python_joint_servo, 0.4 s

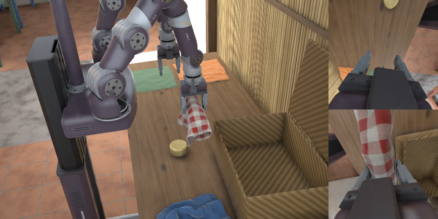R joints -23 40 -7 130 0 16 -66, 370 -59 274, 1 1 -100, 100 -3 1, 71. L joints 6 19 9 137 -1 16 -97, 321 219 311, -1 0 -100, -100 3 1, 69. Torso joints 889. Base. Camera 133 -1166 1011, 9 83 -54, 99 -15 -8
right.servo_j([-0.398, 0.705, -0.122, 2.262, 0.008, 0.286, -1.156])
right.gripper.move(0.071)
left.servo_j([0.109, 0.337, 0.148, 2.388, -0.021, 0.276, -1.687])
left.gripper.move(0.069)
torso.move(0.889)
base.move(0.000, 0.000, 0.000)

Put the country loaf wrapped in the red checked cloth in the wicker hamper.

right.servo_j([-0.398, 0.703, -0.123, 2.262, 0.008, 0.288, -1.154])
right.gripper.move(0.068)
left.servo_j([0.110, 0.337, 0.149, 2.388, -0.020, 0.276, -1.689])
base.move(0.001, -0.006, 0.000)
